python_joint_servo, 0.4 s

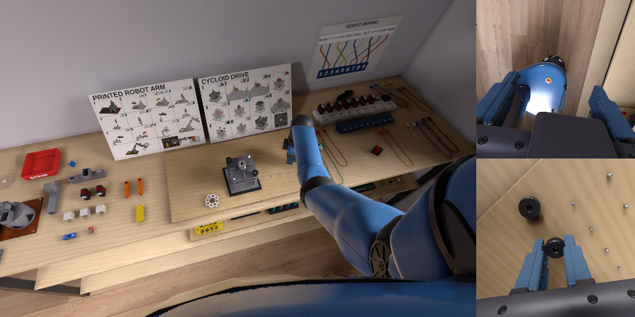R joints 18 30 51 0 -81 -81, 577 -380 904, 1 0 -100, -88 47 -1, 24. L joints 86 -2 115 0 -113 0, 103 547 1013, 0 1 -100, 100 -8 0, 94. Torso joints 845. Base. Head -15 57. Camera 99 -19 1758, 53 -14 -84, -26 -97 0
right.servo_j([0.319, 0.522, 0.897, 0.002, -1.411, -1.405])
right.gripper.move(0.024)
left.servo_j([1.504, -0.035, 2.009, 0.000, -1.966, -0.008])
left.gripper.move(0.094)
torso.move(0.845)
base.move(0.000, 0.000, 0.000)
head.move(-0.259, 0.993)

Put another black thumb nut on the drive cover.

right.servo_j([0.188, 0.441, 1.178, 0.002, -1.616, -1.952])
right.gripper.move(0.000)
left.servo_j([1.503, -0.036, 2.010, 0.000, -1.967, -0.008])
